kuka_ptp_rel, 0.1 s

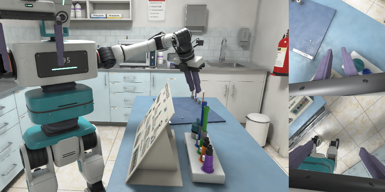R joints 125 33 -76 98 -53 115 -103, 345 -140 405, 0 0 -100, 0 -100 0, 128. L joints 128 69 -117 103 -98 108 -63, 422 498 241, 0 44 -90, 100 1 1, 25. Torso joints 392. Base. Camera 1002 -264 495, -75 59 -30, 62 79 1

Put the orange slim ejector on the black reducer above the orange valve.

R: PTP_REL {A1 -0.04, A2 0.05, A3 -0.01, A4 -0.01, A5 -0.04, A6 0.01, A7 -0.07}
L: PTP_REL {A1 0.02, A2 2.53, A3 -0.19, A4 -0.92, A5 -1.75, A6 0.76, A7 -1.00}
